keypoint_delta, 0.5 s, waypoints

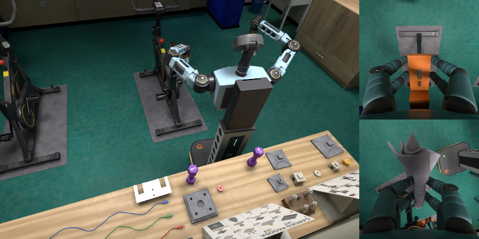R 572 933 1471, 0 100 0, -17 0 -99, 8, tips 19 -11 130, 19 13 132, -19 11 132, -19 -12 130. L 76 1152 1463, -1 100 3, -96 0 -29, 42, tips 18 29 131, 19 -29 131, -19 -29 131, -19 30 131. Base. Camera 1206, 3 78 62, 100 -4 0

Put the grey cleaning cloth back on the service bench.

R500500501499500491501500507t500510496i500482492m500481491r500515494 L499430501440499481561499519t500531500i500467500m500467500r500532500 B500500500
